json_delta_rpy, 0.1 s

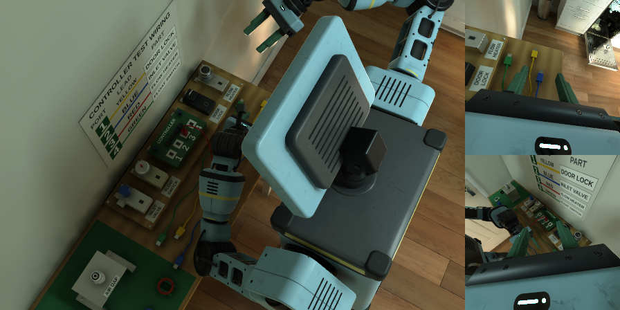R 403 -278 362, 42 73 -53, 86 -51 -1, 55. L 336 -193 95, -3 -79 -61, -100 1 4, 55. Base. Camera 73 425 1421, 19 -34 -92, -87 -50 1

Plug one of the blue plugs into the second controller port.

{"left": {"position": {"x": -0.6, "y": -1.6, "z": -0.7}, "rotation": {"roll": 0.1, "pitch": -0.4, "yaw": 0.0}}}
